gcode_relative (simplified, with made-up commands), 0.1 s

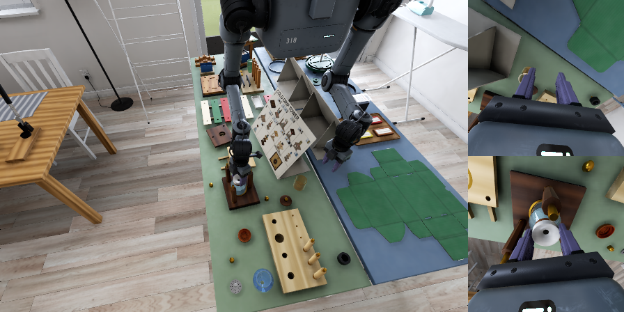R 276 -299 127, 3 -8 -100, 91 42 -1, 51. L 325 103 193, 0 0 -100, 92 40 0, 42. Base. Camera 812 -385 974, -62 8 -78, 17 98 -3

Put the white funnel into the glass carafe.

T1 G91 G1 X-0.4 Y-1.0 Z0.0 A0.0 B0.0 C0.0 S40.7
